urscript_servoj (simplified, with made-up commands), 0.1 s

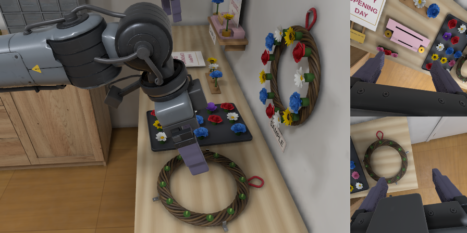R joints -11 -2 4 115 -3 -83 -2, 437 -263 302, 35 0 -94, 0 -100 0, 94. L joints 35 64 -54 93 -66 -20 -58, 445 404 296, 14 -7 -99, 27 -96 11, 94. Torso joints 737. Base. Camera 375 -612 644, 6 78 -62, 100 -8 0
right: servoj([-0.1895, -0.0392, 0.0780, 2.0056, -0.0566, -1.4571, -0.0302])
right: rq_move(0)
left: servoj([0.6150, 1.1159, -0.9375, 1.6316, -1.1591, -0.3546, -1.0059])
left: rq_move(0)
set_torso([0.737])
set_base([0.000, 0.000, 0.0000])

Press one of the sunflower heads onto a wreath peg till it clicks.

right: servoj([-0.1890, -0.0371, 0.0678, 2.0029, -0.0525, -1.4551, -0.0227])
left: servoj([0.6173, 1.1204, -0.9362, 1.6287, -1.1612, -0.3520, -1.0105])
set_base([0.002, 0.013, 0.0251])
